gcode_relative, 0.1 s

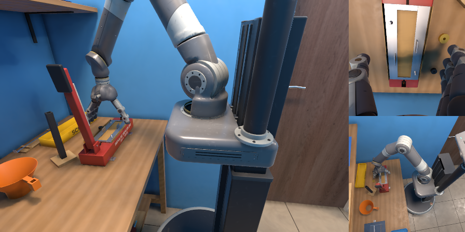R 499 -182 127, 2 0 -100, 100 -1 2, 152, tips 0 -91 176, 30 91 178, 0 90 178, -30 91 178. Base. Camera 85 561 511, 11 -90 -43, -99 -12 -1

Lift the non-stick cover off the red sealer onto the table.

G91 G1 X0.0 Y0.0 Z-2.0 A0.0 B0.0 C0.0 S136.6
M100 (thumb) 0.0 4.1 -0.3
M100 (index) 0.0 -4.1 0.0
M100 (middle) 0.0 -4.3 -0.1
M100 (ring) 0.0 -4.1 0.0
